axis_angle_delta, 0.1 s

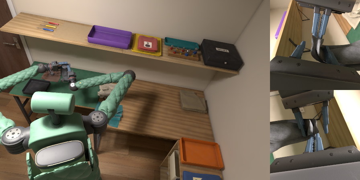R 776 -118 398, 95 10 31, -31 -3 95, 5. L 797 -102 407, 10 -99 -5, 37 8 -93, 60. Base. Camera -576 -111 1547, 60 -33 -73, -34 -93 15

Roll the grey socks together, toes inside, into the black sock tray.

right position: 0.0 0.0 0.0; rotation: -0.05 -1.00 0.07 0.2; gripper: 0.3
left position: 0.4 0.0 0.0; gripper: 5.2
base: 0.0 0.0 0.0
